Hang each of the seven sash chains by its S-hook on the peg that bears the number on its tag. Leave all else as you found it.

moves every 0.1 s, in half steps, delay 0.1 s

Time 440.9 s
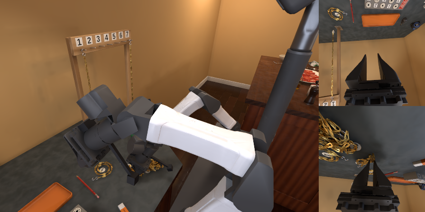C531 R486677390453588507477496403010 L450604339431568524467500406032

R553516465500490496500
R544516472500492496500
R533514481
R525512488502494496500
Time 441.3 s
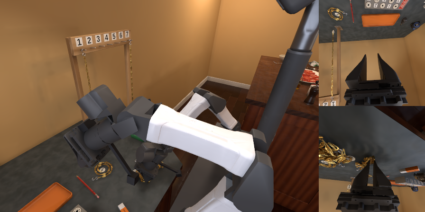C531 R492679384453588505480495402010 L450604339431568524467500406032

hold
hold
hold
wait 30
R518510494499496494513
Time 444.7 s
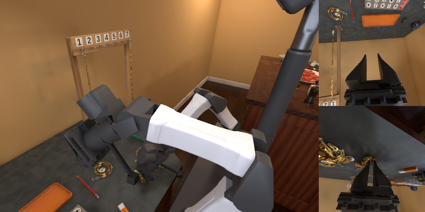C531 R493679384452588506481496402010 L450604339431568524467500406032

hold
hold
R514508496501496495500
R514508496501496495508
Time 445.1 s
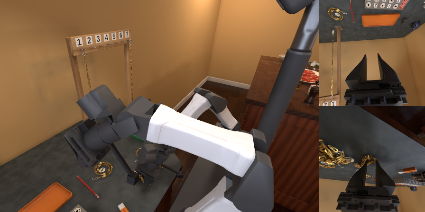C531 R494679384453588505481496402023 L450604339431568524467500406032

hold
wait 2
R508504498
R508498498
R503492501501500497497
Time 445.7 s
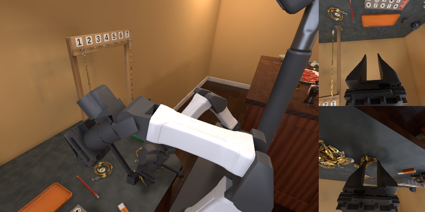C531 R494679384454589505482496402031 L450604339431568524467500406032

R495482503500504500500
R483474507501510502500
R469468518502518503500
R453468531500524504497
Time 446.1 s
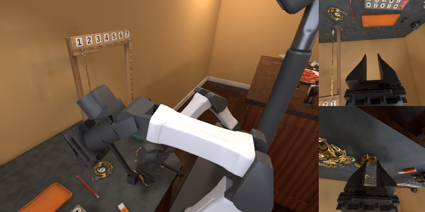C531 R494677385455589508479497402028 L450604339431568524467500406032

R442478543501532506500
R436490553503536505500
R437496555506536506500
R440500553506534506500
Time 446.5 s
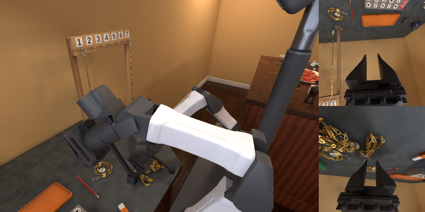C531 R481672393453586519457496410025 L450604339431568524467500406032

R445504545505530504500
R453508539503526505500
R464512530502520503500
R478514522503514501500
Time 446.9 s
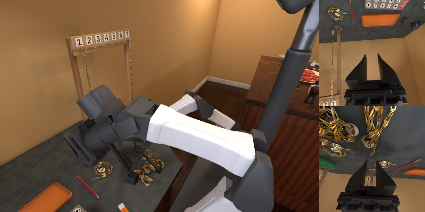C531 R472672401454584529442497419025 L450604339431568524467500406032

R486516512503508501500
R494514506
R498510504
hold
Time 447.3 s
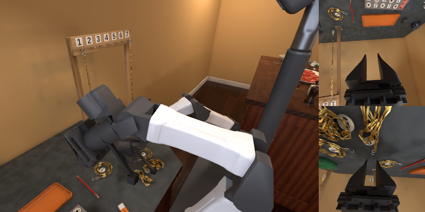C531 R469674403456583533437497422025 L450604339431568524467500406032

hold
R497520499499496498500
R495534499497492495500
R497536499497492495500
R500530500497492495500
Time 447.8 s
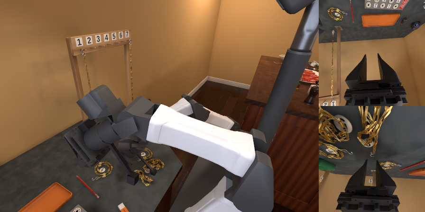C531 R468677403455584531439497421025 L450604339431568524467500406032

R500520500
R500518500499494498500
R501518502499496498500
R504518502498496497500
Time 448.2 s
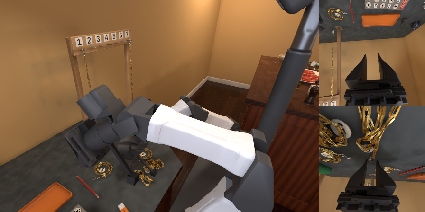C531 R467680403456585528443497418025 L450604339431568524467500406032

R502516503
R504518502500498496500
R506522503
R507524505500500496500
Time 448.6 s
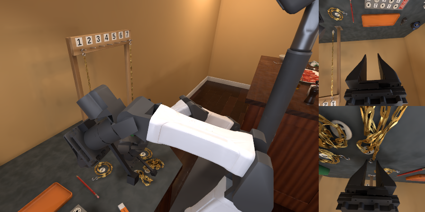C531 R468681402455586526445497417025 L450604339431568524467500406032

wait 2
R503508498499500498500
R501496495498498501500
R499496498
hold
R502500499499500498500
R503502498
R503506498499500498500
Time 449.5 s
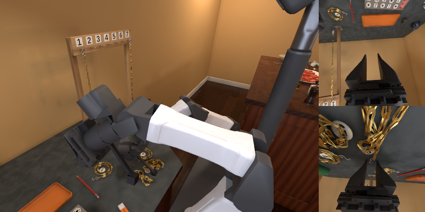C531 R468681402455586526445497417025 L450604339431568524467500406032

R504510500
hold
hold
R506510499501500497485
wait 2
R505508501501500497496
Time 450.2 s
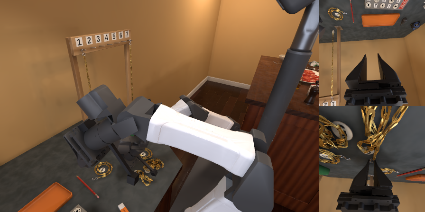C531 R468681402456586526445497417013 L450604339431568524467500406032

hold
R505510501501500497496
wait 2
R504504500
R504498500
R503484501499498498500
R502466499498496501500
R503434494500492507500
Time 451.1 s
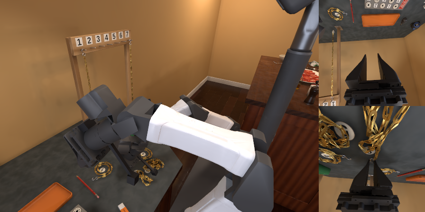C531 R469680402456586526445498416013 L450604339431568524467500406032

R502406496499488514500
R504382495499482519500
R506368494500476523500
R509360492502474527500
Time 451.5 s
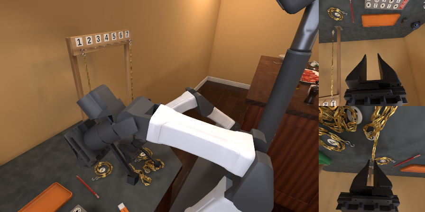C531 R470661401446582521454493411013 L450604339431568524467500406032

R512358493504472530500
R513356495505472532500
R514354496506472534500
R513354495507474533500
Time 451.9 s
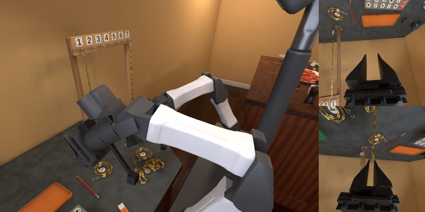C531 R472634400428568511474487404013 L450604339431568524467500406032

R512350493508474534500
R511350491509476536500
R511350491510478538500
R511350491511480540500
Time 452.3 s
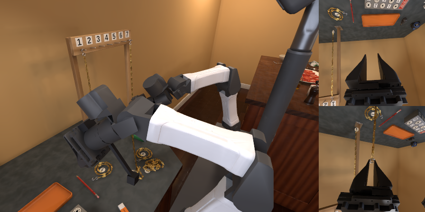C531 R474609399415553502491489401013 L450604339431568524467500406032

R509344492512480541500
R510340494511482542500
R511338496511484542500
R513340495512488544500
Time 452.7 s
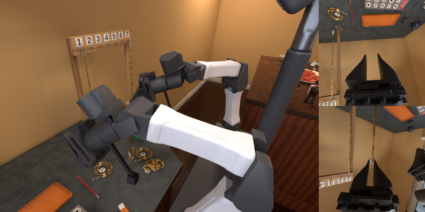C531 R476582398405531493506497400013 L450604339431568524467500406032

R514342496513490543500
R511356507512494541500
R508370526511498540500
R505400545509504536500
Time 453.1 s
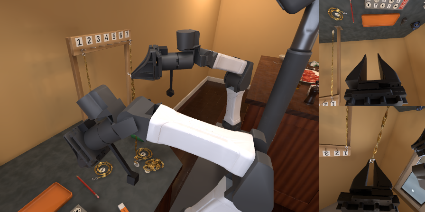C531 R477555398401506488512509401013 L450604339431568524467500406032

R502426572506512531500
R496456601503522529500
R495476623501528525500
R492492634501530522500
